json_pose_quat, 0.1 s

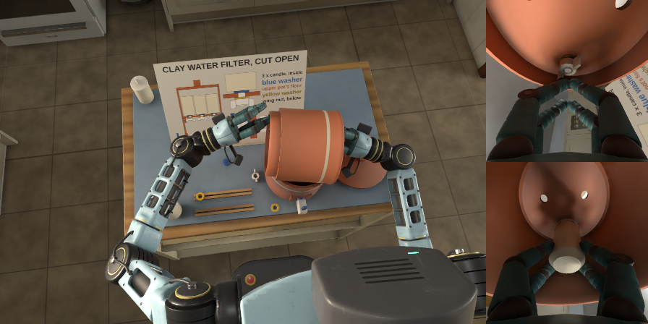R 462 -76 1097, 36 91 21, -59 5 80, 34, tips 19 -25 131, 19 25 130, -19 24 130, -19 -24 130. L 510 56 1126, 25 -93 27, 58 -8 -81, 0, tips 19 10 130, 19 -4 128, -19 -6 129, -19 8 129. Base. Camera 116 150 1941, 32 -3 -95, -11 -99 0
{"right": {"position": [0.462, -0.076, 1.097], "rotation": [0.367, -0.071, 0.623, 0.687], "gripper": 0.034, "thumb": [0.019, -0.025, 0.131], "index": [0.019, 0.025, 0.130], "middle": [-0.019, 0.024, 0.130], "ring": [-0.019, -0.024, 0.130]}, "left": {"position": [0.510, 0.056, 1.126], "rotation": [0.325, 0.093, 0.596, -0.728], "gripper": 0.000, "thumb": [0.019, 0.010, 0.130], "index": [0.019, -0.004, 0.128], "middle": [-0.019, -0.006, 0.129], "ring": [-0.019, 0.008, 0.129]}, "base": [0.000, 0.000, 0.000]}

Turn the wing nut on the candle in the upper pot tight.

{"right": {"position": [0.461, -0.076, 1.097], "rotation": [0.368, -0.070, 0.624, 0.686], "gripper": 0.019, "thumb": [0.017, -0.009, 0.125], "index": [0.024, -0.002, 0.119], "middle": [-0.014, -0.002, 0.120], "ring": [-0.014, 0.003, 0.119]}, "left": {"position": [0.481, 0.059, 1.136], "rotation": [0.324, 0.093, 0.595, -0.730], "thumb": [0.019, 0.006, 0.128], "index": [0.019, -0.002, 0.127], "middle": [-0.019, 0.001, 0.126], "ring": [-0.019, 0.001, 0.126]}}
